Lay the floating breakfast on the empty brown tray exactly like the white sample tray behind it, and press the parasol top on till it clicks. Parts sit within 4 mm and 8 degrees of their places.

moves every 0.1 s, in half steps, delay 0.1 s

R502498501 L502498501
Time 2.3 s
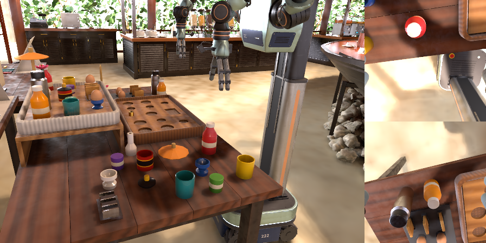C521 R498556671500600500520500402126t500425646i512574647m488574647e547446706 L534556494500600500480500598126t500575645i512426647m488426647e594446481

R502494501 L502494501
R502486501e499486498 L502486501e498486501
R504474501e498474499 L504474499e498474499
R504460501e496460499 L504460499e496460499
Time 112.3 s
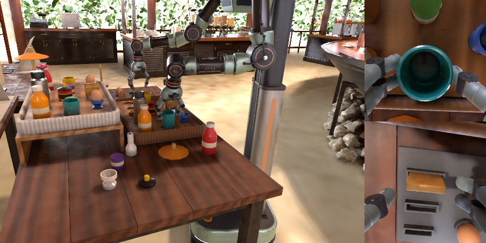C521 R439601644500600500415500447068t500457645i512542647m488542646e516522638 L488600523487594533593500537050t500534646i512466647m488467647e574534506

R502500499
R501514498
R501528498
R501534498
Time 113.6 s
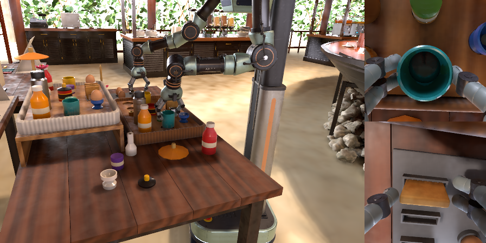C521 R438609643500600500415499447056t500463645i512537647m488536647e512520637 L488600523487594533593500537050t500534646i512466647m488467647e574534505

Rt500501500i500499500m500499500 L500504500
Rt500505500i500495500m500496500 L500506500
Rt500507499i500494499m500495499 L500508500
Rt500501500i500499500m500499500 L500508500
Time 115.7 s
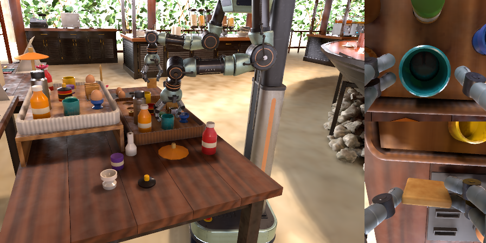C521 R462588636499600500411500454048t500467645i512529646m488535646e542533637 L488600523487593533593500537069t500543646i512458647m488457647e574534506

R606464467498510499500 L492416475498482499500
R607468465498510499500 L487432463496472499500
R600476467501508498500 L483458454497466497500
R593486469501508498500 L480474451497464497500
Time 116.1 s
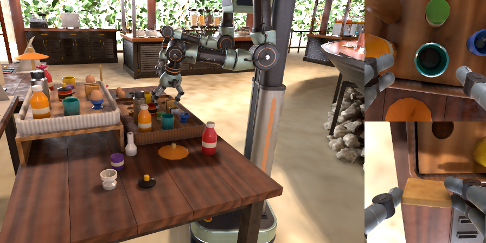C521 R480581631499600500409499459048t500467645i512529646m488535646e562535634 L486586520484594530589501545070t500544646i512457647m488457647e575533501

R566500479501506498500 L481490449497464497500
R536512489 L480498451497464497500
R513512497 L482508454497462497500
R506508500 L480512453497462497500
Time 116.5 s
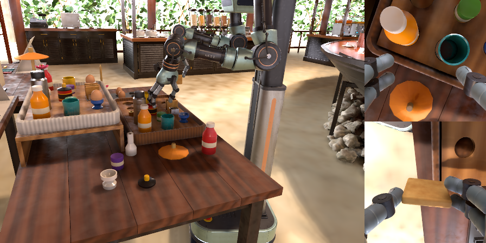C521 R496580625500600500407500464048t500467645i512529646m488535646e575533627 L482581508479595522573500568071t500544646i512457647m488457647e573532492

L482514454497464497500
L483516450495464496500
L482520452497462495500
L482524452497462495500
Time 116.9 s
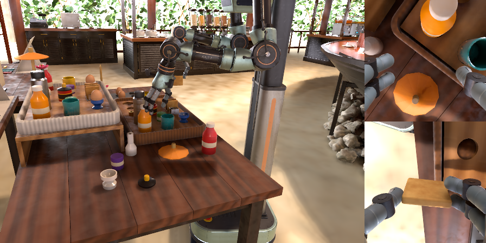C521 R497581625500600500407500464048t500467645i512529646m488535646e576533626 L477585499477596514553500585071t500544646i512457647m488457647e570531487

L482526452497462495500
L482526452497464497500
L482528454499464498500
L483528454499464496500
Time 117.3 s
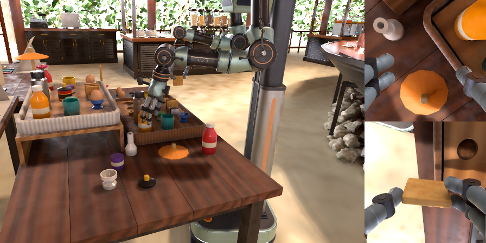C521 R497581625500600500407500464048t500467645i512529646m488535646e576533626 L473590488477597507529500596071t500544646i512457647m488457647e566531483

L486524461499470496500
L491516473499480498500
L495510486498488499500
L499502496
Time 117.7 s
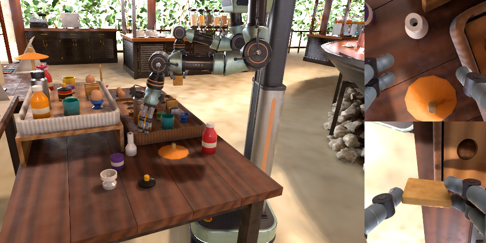C521 R497581625500600500407500463048t500467645i512529646m488535646e576533626 L470596480479598502508500600071t500544646i512457647m488457647e561530481

hold
hold
hold
B500507504
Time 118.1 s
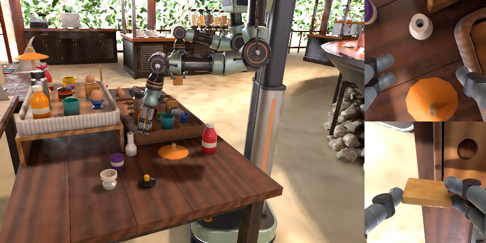C521 R497581625500600500407500463048t500467645i512529646m488535646e576533626 L470596479479598501506500600071t500544646i512457647m488457647e561530481

B499521513
B499537522
B498550530
B497559535
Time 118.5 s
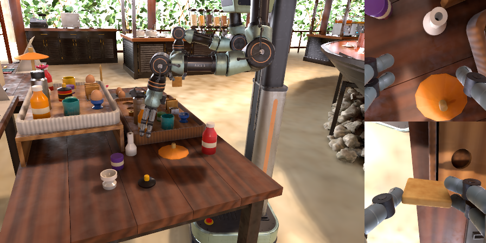C521 R495581617500600500408500461048t500467645i512529646m488535646e574533619 L473595471479598499503501600071t500544646i512457647m488457647e564530474

B497562537
B497559535
B498550530
B498537523
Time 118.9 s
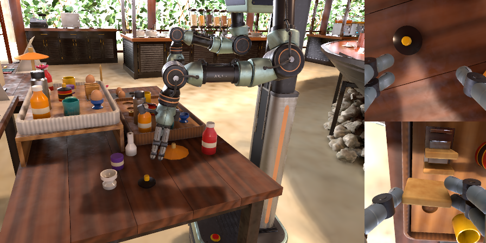C521 R494581581500600501412501452048t500467645i512529646m488535646e571533594 L486597434479598499493500600071t500544646i512457647m488457647e576530449

B499522514
hold
hold
hold
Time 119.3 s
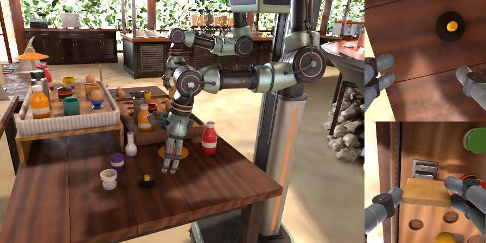C521 R494581567500600501415501448048t500467645i512529646m488535646e571533584 L493596419479598498488500599071t500544646i512457647m488457647e582530438

hold
hold
hold
hold
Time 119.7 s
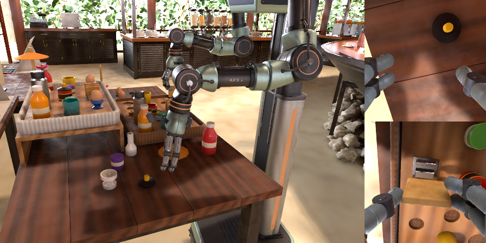C521 R494581569500600500415500448048t500467645i512529646m488535646e571533584 L492596421480598497488501599071t500544646i512457647m488457647e582530438

hold
hold
R501512504 L479500507t500497500i500503500m500503500
R501526502 L457504507i500502500m500502500
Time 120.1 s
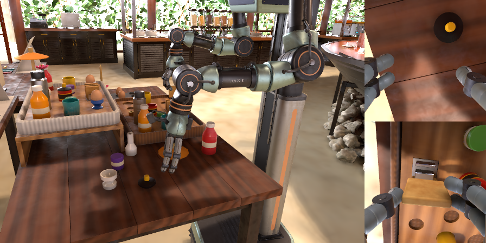C521 R494581568500600501415500448048t500467645i512529646m488535646e571533583 L492596420479598497488500599071t500544646i512457647m488457647e582530438

R501544502 L425510511t500494500i500504500m500505500
R499554502498500501500 L405514514t500499500i500501500m500501500
R501550502 L390514518t500496500i500504500m500504500
R501536502 L390514518t500500499i500501500m500501500
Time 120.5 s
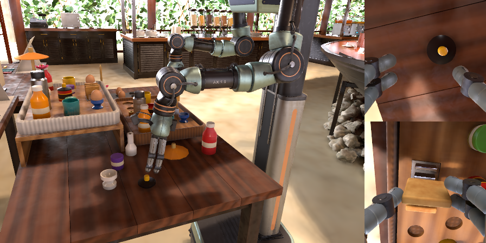C521 R494589568500600500415500448048t500467645i512529646m488535646e571533584 L479598422479598498488500599063t500540646i512460647m488460647e567531443

R501518502 L390516516t500500499
R502506501 L397520513t500501500
L420520511499500502500
L444518510
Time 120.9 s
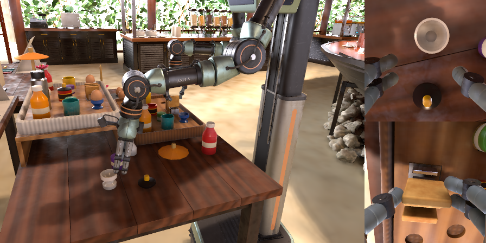C521 R493594569500600499415499448048t500467645i512529646m488535646e572533585 L456602425480598497489500599062t500540645i512461647m488461647e543525448

L476510506
R504498501
hold
hold
